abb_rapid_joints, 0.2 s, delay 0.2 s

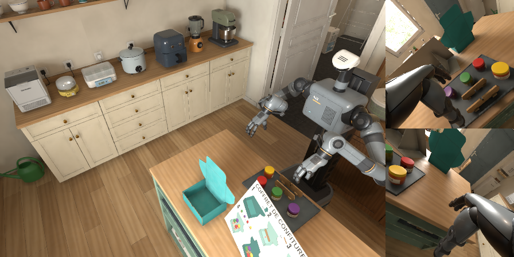R joints 25 39 -27 139 25 -107 53, 484 -142 131, 0 0 -100, 100 0 0, 96, tips 17 -13 122, 29 106 124, 6 107 125, -18 107 121. L joints 25 61 -8 131 51 -96 44, 532 274 190, 0 2 -100, -100 -1 0, 91, tips 17 7 124, 28 -99 125, 6 -100 125, -13 -40 67. Torso joints 622. Base. Camera 1305 686 1162, -30 -68 -66, -90 44 -5
T_ROB_R: MoveAbsJ [25.1,38.7,-27.4,138.9,24.9,-107.3,53.2], vmax, fine, tool0;
T_ROB_R: g_MoveTo 96.0;
T_ROB_R: Set_thumb [16.8,-12.7,121.9];
T_ROB_R: Set_index [29.1,105.9,123.5];
T_ROB_R: Set_middle [5.6,107.0,124.6];
T_ROB_R: Set_ring [-18.0,106.8,121.1];
T_ROB_L: MoveAbsJ [24.7,60.7,-7.5,130.7,51.1,-96.1,44.4], vmax, fine, tool0;
T_ROB_L: g_MoveTo 90.6;
T_ROB_L: Set_thumb [17.0,7.4,123.5];
T_ROB_L: Set_index [28.4,-99.0,124.8];
T_ROB_L: Set_middle [5.6,-100.4,124.6];
T_ROB_L: Set_ring [-13.1,-40.3,67.2];
Set_torso [622.2];
Set_base [0.0,0.0,0.0];

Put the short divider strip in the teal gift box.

T_ROB_L: MoveAbsJ [31.5,56.8,-23.5,127.4,40.1,-95.7,51.1], vmax, fine, tool0;
T_ROB_L: g_MoveTo 54.0;
T_ROB_L: Set_thumb [17.1,-11.8,123.8];
T_ROB_L: Set_index [26.7,-78.8,124.5];
T_ROB_L: Set_middle [5.6,-80.6,124.6];
T_ROB_L: Set_ring [-12.9,-40.4,67.0];
